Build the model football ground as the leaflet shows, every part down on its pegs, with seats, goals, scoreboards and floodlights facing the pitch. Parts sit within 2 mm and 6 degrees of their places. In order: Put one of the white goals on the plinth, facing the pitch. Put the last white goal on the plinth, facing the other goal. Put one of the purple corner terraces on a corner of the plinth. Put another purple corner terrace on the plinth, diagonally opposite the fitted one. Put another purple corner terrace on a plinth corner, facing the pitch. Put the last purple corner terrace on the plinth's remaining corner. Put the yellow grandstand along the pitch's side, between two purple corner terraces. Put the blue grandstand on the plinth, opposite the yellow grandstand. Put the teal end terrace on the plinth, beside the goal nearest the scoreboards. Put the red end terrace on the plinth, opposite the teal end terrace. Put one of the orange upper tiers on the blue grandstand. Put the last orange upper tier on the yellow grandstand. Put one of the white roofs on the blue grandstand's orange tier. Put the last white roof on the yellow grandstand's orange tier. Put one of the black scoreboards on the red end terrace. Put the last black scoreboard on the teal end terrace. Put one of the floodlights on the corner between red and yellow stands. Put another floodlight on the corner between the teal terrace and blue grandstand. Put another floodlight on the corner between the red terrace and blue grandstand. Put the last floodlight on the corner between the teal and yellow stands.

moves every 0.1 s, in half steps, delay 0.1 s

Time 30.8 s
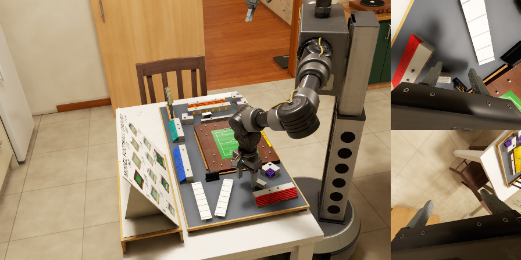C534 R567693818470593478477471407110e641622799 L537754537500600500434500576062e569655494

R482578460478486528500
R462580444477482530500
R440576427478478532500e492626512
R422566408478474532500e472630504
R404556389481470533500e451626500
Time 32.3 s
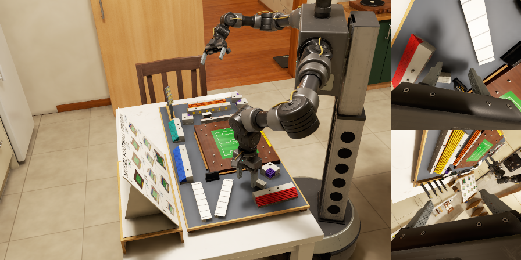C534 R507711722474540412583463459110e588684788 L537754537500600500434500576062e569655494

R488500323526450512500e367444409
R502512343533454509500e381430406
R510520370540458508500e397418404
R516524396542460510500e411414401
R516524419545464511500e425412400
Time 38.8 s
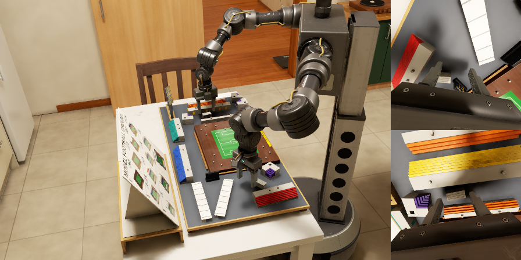C534 R500754670500600500595500530062e537654709 L537754537500600500434500576062e569655494

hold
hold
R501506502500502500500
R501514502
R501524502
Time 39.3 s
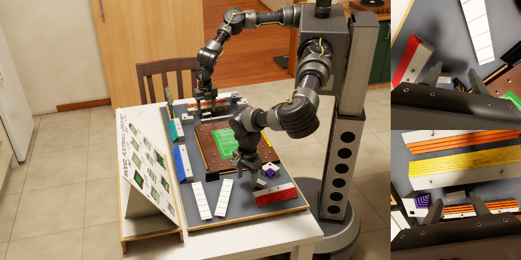C534 R500754670500600500595500530062e537654709 L537754537500600500434500576062e569655494

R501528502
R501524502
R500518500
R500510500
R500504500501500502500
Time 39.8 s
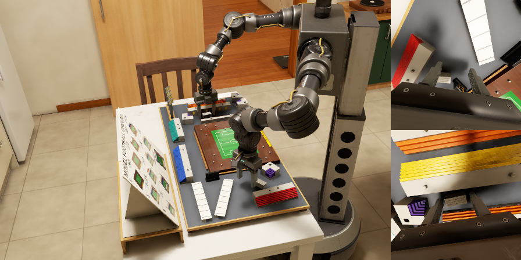C534 R500760671500600500596500529062e537658708 L537754537500600500434500576062e569655494

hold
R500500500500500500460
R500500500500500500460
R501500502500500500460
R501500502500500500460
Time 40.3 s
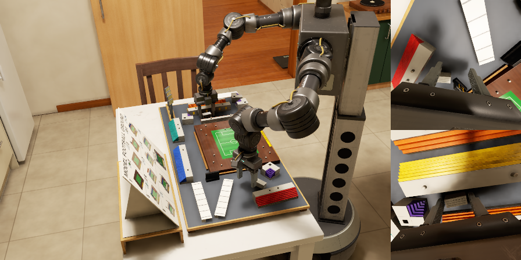C534 R500761671500600500596500529050e537659708 L537754537500600500434500576062e569655494

R500498500500500500490
R500500500500500500490
R500500500500500500490
hold
hold
hold
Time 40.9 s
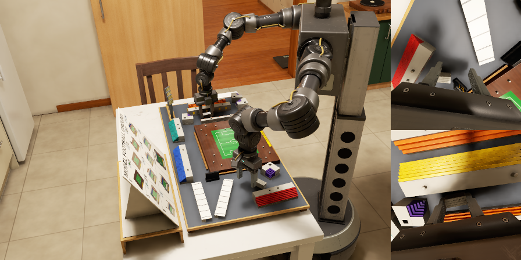C534 R500761671500600500596500529045e537659708 L537754537500600500434500576062e569655494

hold
hold
R500490500
R502480499
R504466494
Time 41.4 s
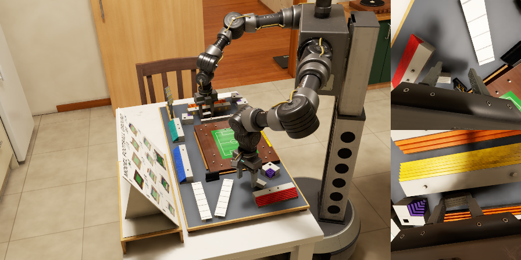C534 R500760671500600500596500529045e537658708 L537754537500600500434500576062e569655494

R511454483500502500500
R526448460500504500500
R542452437500504500500e500462477
R557468414499506498500
R565486400499506498500
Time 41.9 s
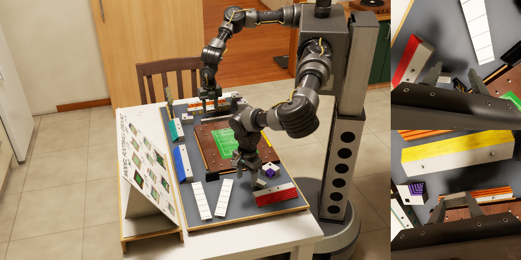C534 R506749661499600500596501527045e537651707 L537754537500600500434500576062e569655494

R566498393500508500500
R566502398500508500500
R555508415500506500500
R545512433500504500500
R527516458
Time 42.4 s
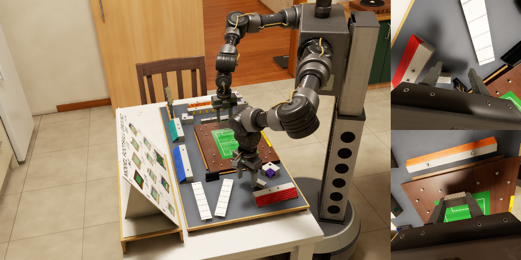C534 R522749637500600500598500521045e539652691 L537754537500600500434500576062e569655494

R516518479
R504514494
Re501512502
hold
hold
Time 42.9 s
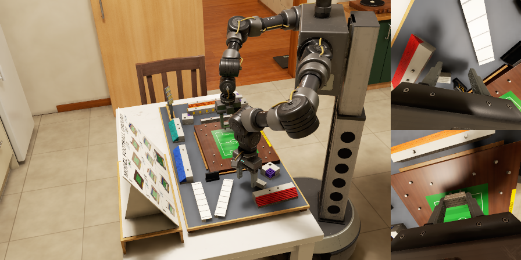C534 R525752633500600500598500520045e540656686 L537754537500600500434500576062e569655494

hold
hold
hold
hold
hold
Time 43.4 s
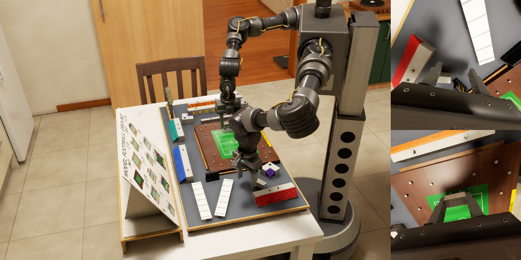C534 R525752633500600500598500520045e540656686 L537754537500600500434500576062e569655494

hold
hold
R500502500
R501506502499500498500
R501510502
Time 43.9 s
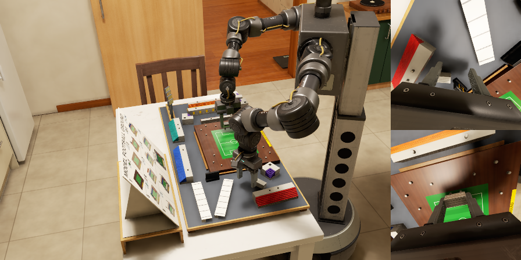C534 R525752633500600500598500520045e540656686 L537754537500600500434500576062e569655494

R501512502
R500512500
R502510499
R502510499
R500510500
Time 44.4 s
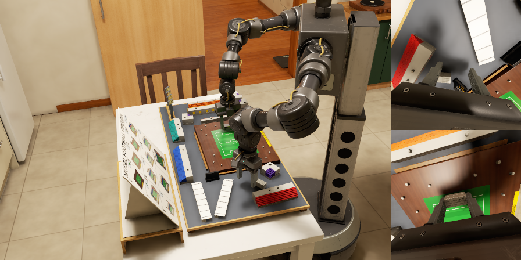C534 R525755633500600500598500520045e540659686 L537754537500600500434500576062e569655494

R500508500
R500504500
hold
hold
hold
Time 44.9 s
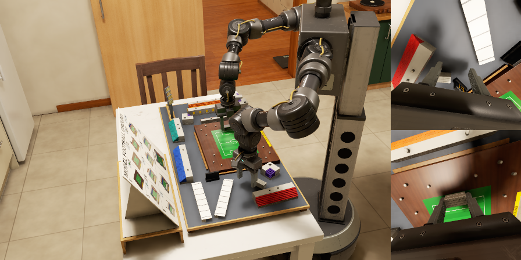C534 R525756633500600500598500520045e540659685 L537754537500600500434500576062e569655494

hold
hold
hold
hold
hold
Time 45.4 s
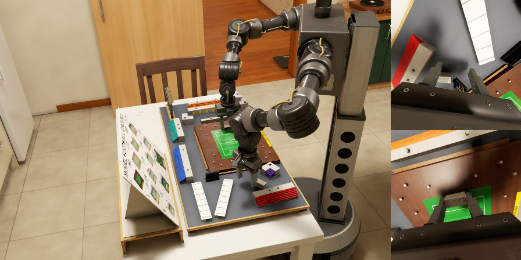C534 R525756633500600500598500520045e540659685 L537754537500600500434500576062e569655494

hold
hold
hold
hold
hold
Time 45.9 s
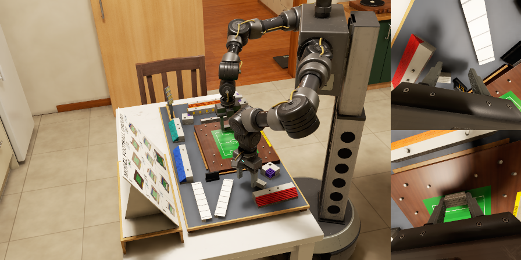C534 R525756633500600500598500520045e540659685 L537754537500600500434500576062e569655494

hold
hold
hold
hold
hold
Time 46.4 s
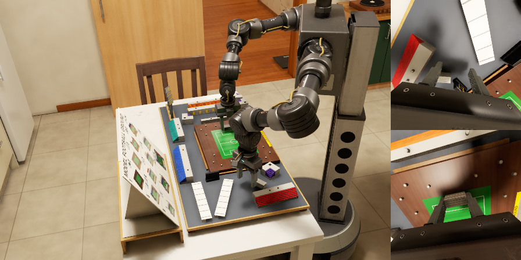C534 R525756633500600500598500520045e540659685 L537754537500600500434500576062e569655494

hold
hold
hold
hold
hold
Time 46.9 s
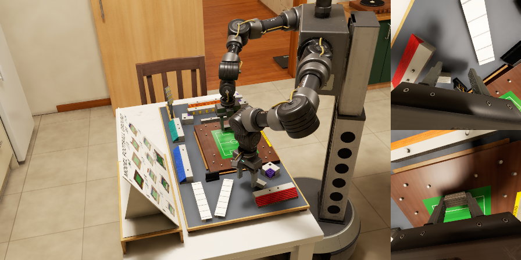C534 R525756633500600500598500520045e540659685 L537754537500600500434500576062e569655494

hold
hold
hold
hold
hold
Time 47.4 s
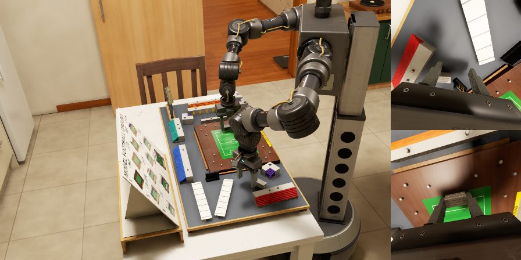C534 R525756633500600500598500520045e540659685 L537754537500600500434500576062e569655494

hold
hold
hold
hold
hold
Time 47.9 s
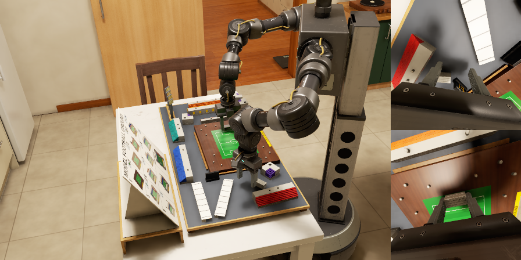C534 R525756633500600500598500520045e540659685 L537754537500600500434500576062e569655494

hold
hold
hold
R500500500500500500500
hold
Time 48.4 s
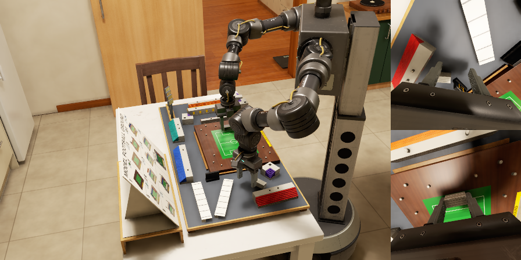C534 R525756633500600500598500520045e540659685 L537754537500600500434500576062e569655494

hold
hold
R500500500500500500510
R500500500500500500508
hold
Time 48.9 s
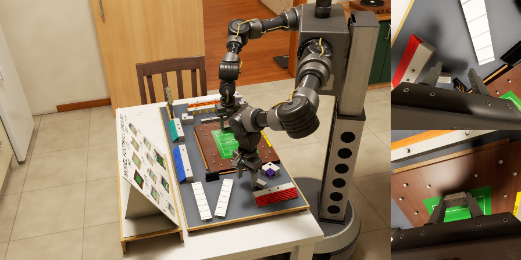C534 R525756633500600500598500520045e540659685 L537754537500600500434500576062e569655494

hold
L500498500500504500483
R501492502 L505490502500518500500
R501480502 L513480506500534500500
R501462504 L520472507500554500500
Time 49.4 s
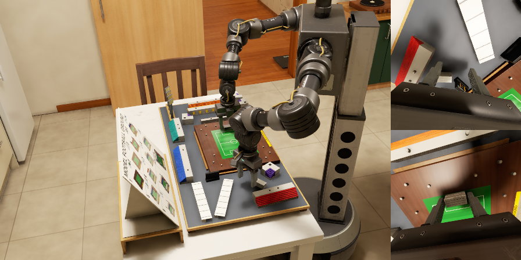C534 R525755633500600500598500520053e540659685 L538753537500600500441500581062e569655494

R505450509500502500517 L526468507500570500500
R513456527 L529476508500578500500
R520474552 L530488510500576500500
R532492584 L530498510500576500500
R541504608e489498611 L527500509500576500500
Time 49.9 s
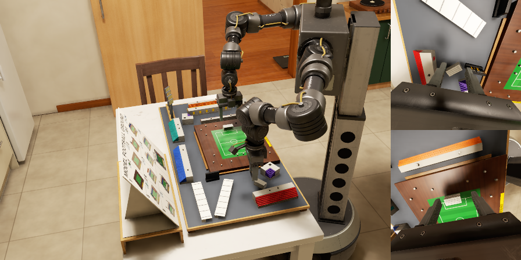C534 R527746640500600500598500519070e538653693 L544748539500600500498500600045e575656492

R550510624e494500624 L527500509500578500500
R551508628e503498625 L529502508500576500500
R553508627e511500624 L526512507500566500500
R552510624e520502619 L522522507500554500500e500502500
R546512609e525504604 L510528505500532500500e486500503
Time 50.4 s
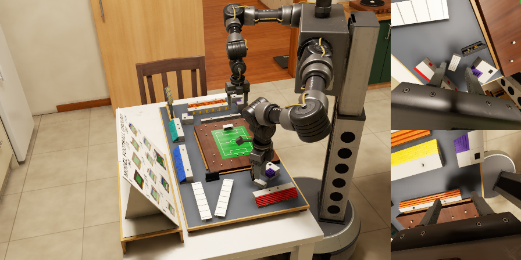C534 R539748672499600500598501519070e538652723 L551749541500600500558500581045e577657492

R538512595e524504585 L503528501500514500500
R528512567 L500518500500504500500
R515512539 L502506499
R506508515
R502504506
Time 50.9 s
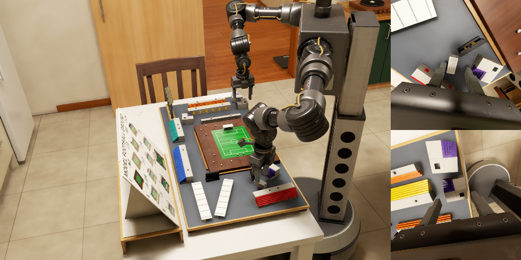C534 R546751690500600500598500519070e543654743 L552754541500600500566500575045e575657492

hold
R500500500
hold
hold
hold
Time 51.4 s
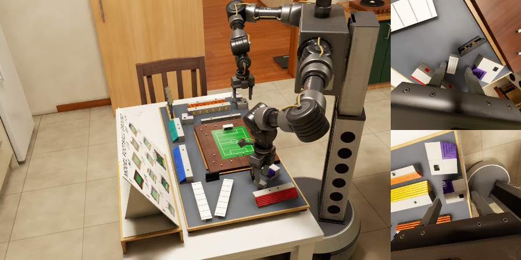C534 R547751690500600500598500519070e543654744 L552754541500600500566500575045e576657492

hold
hold
hold
L500506500
L500514500
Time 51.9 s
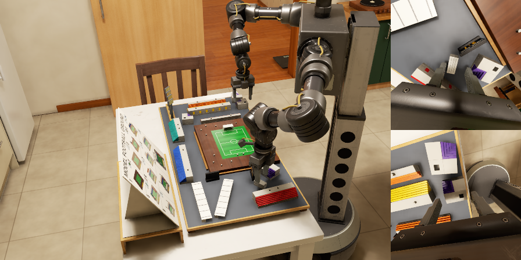C534 R547751690500600500598500519070e543654743 L552754541500600500566500575045e576657492

L500520500500498500500
L500524500
L501522502
L502516499
L500508500
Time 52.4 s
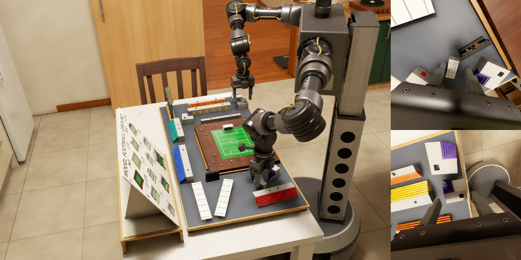C534 R546751690500600500598500519070e543654743 L552759541500600500566500575045e573657493

hold
hold
L501500502500500500460
L500500500500500500460
L502500499500500500460
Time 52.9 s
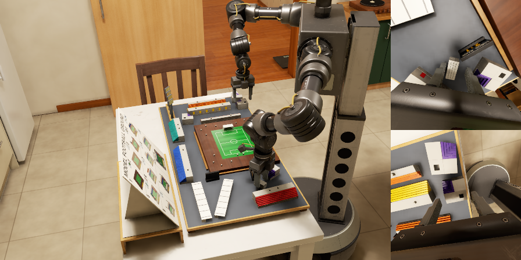C534 R547751690500600500598500519070e543654743 L552760541500600500566500575045e572657493

hold
L501498502500500500470
hold
hold
L500500500
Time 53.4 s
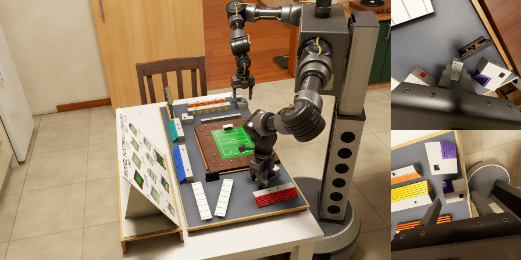C534 R547751690500600500598500519070e543654743 L552760541500600500566500575020e572657493

hold
hold
hold
hold
L500490500
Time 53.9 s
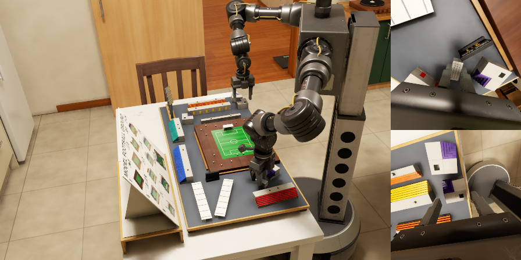C534 R547751690500600500598500519070e543654743 L552760541500600500566500575020e572657493

L500478500
L500456500
L498438501
L492434507500498500500
L478444515499494498500
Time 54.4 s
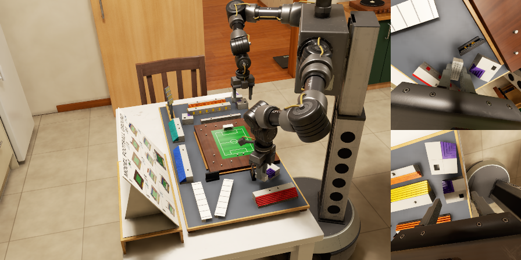C534 R547751690500600500598500519070e543654743 L552750541500600501566500575020e577657492

L448466533499486498500
L417484553497478499500
L398498569498472501500
L396502580500466500500
L401504589503458501500e383496581
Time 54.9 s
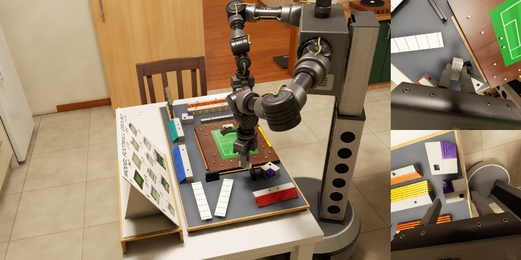C534 R546751690500600500598500519070e543654743 L534744553500600499552500586020e557652500

L416506594501452502500
L446508593501448502500
L478508588501446502500
L520506574500446500500
L553506561502448499500
